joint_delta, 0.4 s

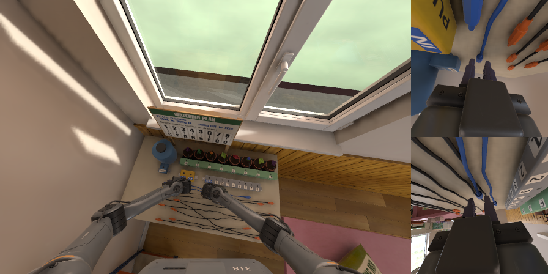R joints 6 6 -60 61 -14 -97 -2, 213 -142 40, -18 -61 -77, 96 -28 0, 23. L joints 17 22 -77 67 -15 -85 -19, 306 249 39, 14 63 -76, -98 22 0, 23. Torso joints 769. Base. Head 0 66. Camera 219 0 1019, 41 0 -91, 0 -100 0

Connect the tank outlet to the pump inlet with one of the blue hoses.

R533450470369514505503500 L524449443392526501513500 B500500500
